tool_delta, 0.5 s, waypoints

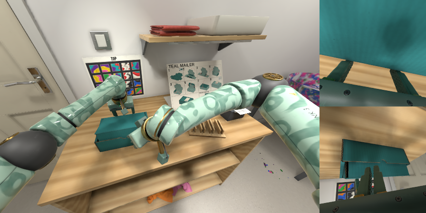R -87 331 271, -50 73 46, -68 0 -73, 6. L -191 383 449, -6 97 25, -97 0 -24, 80. Base. Head -15 36. Camera 445, 0 59 81, 100 0 0

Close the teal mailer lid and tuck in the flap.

R520408457505506472524 L522512430512500499420 B500500500
